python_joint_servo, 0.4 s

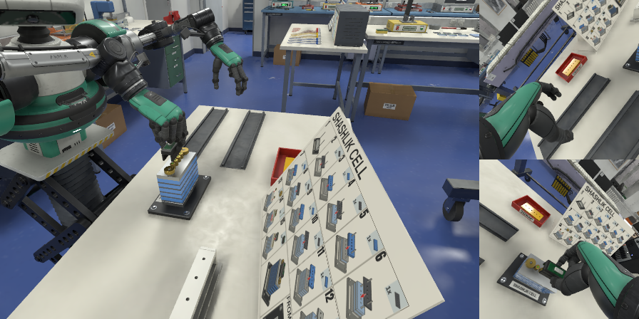R joints 127 39 -103 129 73 -75 86, 421 -33 161, 0 0 -100, 99 14 0, 11, tips 15 28 124, 16 63 125, 7 45 63, -10 42 56, -22 42 51. L joints 107 98 -80 131 87 -70 23, 415 322 182, 0 0 -100, -98 21 0, 77, tips 15 -1 124, 24 -93 125, 7 -93 126, -10 -40 66, -22 -39 59. Torso joints 230. Base. Camera 777 -516 496, -30 78 -54, 93 36 0
right.servo_j([2.213, 0.688, -1.802, 2.255, 1.282, -1.312, 1.493])
right.gripper.move(0.011)
right.move_thumb(0.015, 0.028, 0.124)
right.move_index(0.016, 0.063, 0.125)
right.move_middle(0.007, 0.045, 0.063)
right.move_ring(-0.010, 0.042, 0.056)
right.move_little(-0.022, 0.042, 0.051)
left.servo_j([1.865, 1.706, -1.404, 2.287, 1.525, -1.225, 0.405])
left.gripper.move(0.077)
left.move_thumb(0.015, -0.001, 0.124)
left.move_index(0.024, -0.093, 0.125)
left.move_middle(0.007, -0.093, 0.126)
left.move_ring(-0.010, -0.040, 0.066)
left.move_little(-0.022, -0.039, 0.059)
torso.move(0.230)
base.move(0.000, 0.000, 0.000)

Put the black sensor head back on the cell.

right.servo_j([2.201, 0.652, -1.796, 2.236, 1.273, -1.314, 1.514])
right.gripper.move(0.000)
right.move_thumb(0.017, 0.045, 0.119)
right.move_index(0.018, 0.047, 0.119)
right.move_ring(-0.010, 0.042, 0.057)
left.servo_j([1.865, 1.707, -1.404, 2.286, 1.526, -1.225, 0.405])
left.move_thumb(0.015, 0.000, 0.124)
left.move_ring(-0.010, -0.041, 0.065)
left.move_little(-0.021, -0.039, 0.059)
